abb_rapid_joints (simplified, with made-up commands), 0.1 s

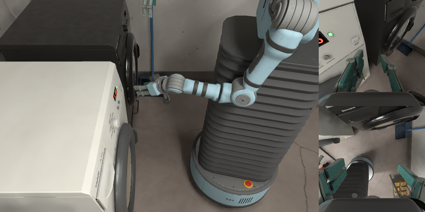R joints 70 0 45 0 -115 0, 552 -212 242, 0 0 -100, 0 -100 0, 120. L joints 8 0 86 34 -49 -43, 508 117 42, 70 -42 -58, -51 -86 0, 43. Torso joints 326. Camera 247 922 785, 16 -68 -71, -97 -23 0
T_ROB_R: MoveAbsJ [69.8,0.0,45.1,0.1,-115.0,0.0], v10, fine, tool0;
T_ROB_R: g_MoveTo 120.0;
T_ROB_L: MoveAbsJ [7.7,0.2,86.4,34.1,-48.8,-43.0], v10, fine, tool0;
T_ROB_L: g_MoveTo 42.6;
Set_torso [326.5];

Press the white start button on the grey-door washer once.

T_ROB_R: MoveAbsJ [69.9,0.0,44.8,0.0,-114.8,0.0], v20, fine, tool0;
T_ROB_L: MoveAbsJ [1.9,0.5,96.1,33.3,-52.2,-40.7], v400, fine, tool0;
T_ROB_L: g_MoveTo 72.3;
